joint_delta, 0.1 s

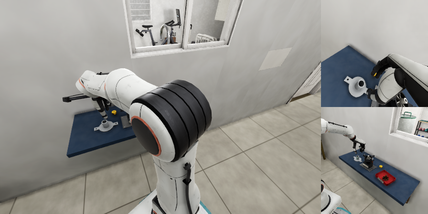R joints -5 1 108 -36 44 27, 640 13 120, 1 -2 -100, 95 -32 1, 49, tips 21 31 176, 33 102 178, 9 102 178, -14 57 93, -31 56 84. Torso joints 336. Base. Camera 8 103 613, 60 -48 -64, -63 -78 0

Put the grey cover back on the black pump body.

R479526510480472560499t500500500i500500500m500500500r500500500l501499500 B500500500
